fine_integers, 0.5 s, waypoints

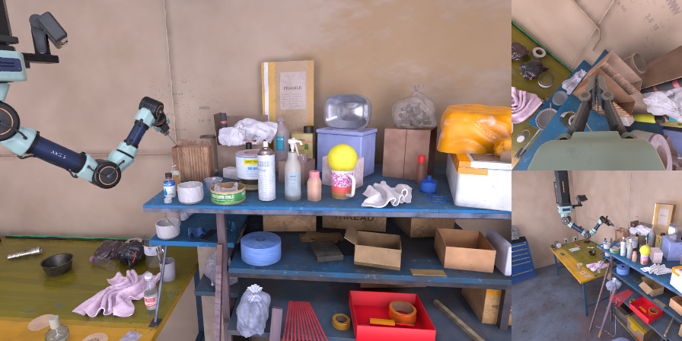R 636 -138 1517, 80 32 -51, 59 -61 54, 1. Base. Camera -675 -1036 1703, 91 33 -24, 33 -94 -4
63585,-13823,151704,22573,13141,14731,64,0,0,0

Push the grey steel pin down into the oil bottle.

61672,-17494,154761,25188,4358,18131,0,15,-58,1
